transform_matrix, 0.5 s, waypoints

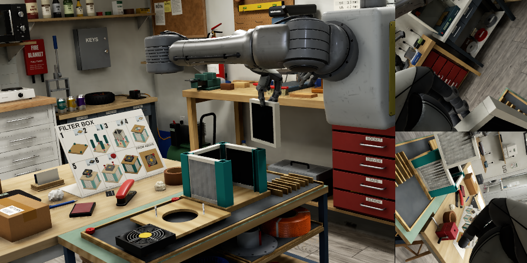R 624 -521 342, 57 1 -82, 5 100 5, 25, tips 14 22 134, 16 80 135, 7 47 80, -11 43 71. L 501 -122 342, 25 -6 -97, 24 97 0, 14, tips 16 -34 134, 27 -64 136, 7 -65 135, -11 -46 60. Base. Camera -586 1201 617, 72 -66 -21, -69 -72 -7
right matrix: -0.821 0.048 0.569 0.624 0.065 0.998 0.011 -0.521 -0.567 0.046 -0.823 0.342; gripper: 0.025; thumb: 0.014 0.022 0.134; index: 0.016 0.080 0.135; middle: 0.007 0.047 0.080; ring: -0.011 0.043 0.071
left matrix: -0.938 0.240 0.250 0.501 0.232 0.971 -0.059 -0.122 -0.257 0.003 -0.966 0.342; gripper: 0.014; thumb: 0.016 -0.034 0.134; index: 0.027 -0.064 0.136; middle: 0.007 -0.065 0.135; ring: -0.011 -0.046 0.060
base: 0.000 0.000 0.000

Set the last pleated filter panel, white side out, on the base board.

right matrix: -0.821 0.048 0.569 0.624 0.065 0.998 0.010 -0.522 -0.567 0.046 -0.823 0.342; thumb: 0.014 0.022 0.135; index: 0.016 0.079 0.135; ring: -0.011 0.044 0.070
left matrix: -0.792 0.574 0.207 0.508 0.556 0.819 -0.142 -0.085 -0.251 0.002 -0.968 0.341; gripper: 0.000; thumb: 0.020 -0.060 0.124; index: 0.023 -0.049 0.130; middle: 0.007 -0.054 0.130
